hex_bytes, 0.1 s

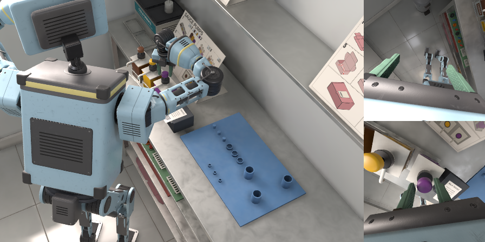R -64 1379 1484, 0 100 -1, 97 0 -25, 44. L -561 1171 1469, 0 100 0, 97 0 -22, 110. Base. Camera 1578, 1 76 65, 100 -1 0

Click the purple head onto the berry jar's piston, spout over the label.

80080080080080080099E800800800800800800000800800800
